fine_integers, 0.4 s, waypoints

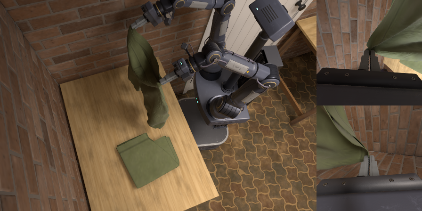R 568 -92 571, 85 24 -47, 46 13 88, 2. L 469 200 571, 85 23 -47, -46 -12 -88, 3. Base. Camera 595 668 1448, -10 -38 -92, -99 11 6
56789,-9247,57135,13716,18052,10806,201,46914,20047,57065,-17147,13157,-7852,292,0,0,0

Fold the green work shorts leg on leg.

56783,-9227,57159,13703,18037,10814,0,46975,19474,58240,-17151,13136,-7853,33,-1,-7,2
